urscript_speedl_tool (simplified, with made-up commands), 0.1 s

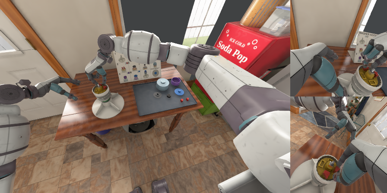R -293 432 467, -1 100 -2, -98 -1 -19, 12, tips 22 35 153, 23 81 155, 9 54 93. L -431 444 410, 67 71 21, 31 0 -95, 119, tips 21 14 152, 30 -130 154, 6 -130 154. Base. Head -17 51. Camera 1403, 0 78 63, 100 0 0

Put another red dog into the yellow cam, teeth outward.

right: speedl(in_tool([0.008, -0.226, -0.012, 0.02, -0.01, -0.67]), a=5)
right: rq_move(229)
right: set_thumb([0.000, 0.000, 0.000])
right: set_index([0.000, 0.000, 0.000])
right: set_middle([0.000, 0.000, 0.000])
left: speedl(in_tool([0.000, 0.000, 0.000, 0.00, 0.00, 0.00]), a=5)
left: rq_move(0)
left: set_thumb([0.000, 0.000, 0.000])
left: set_index([0.000, 0.000, 0.000])
left: set_middle([0.000, 0.000, 0.000])
set_base([0.000, 0.000, 0.00])
set_head([0.00, 0.00])
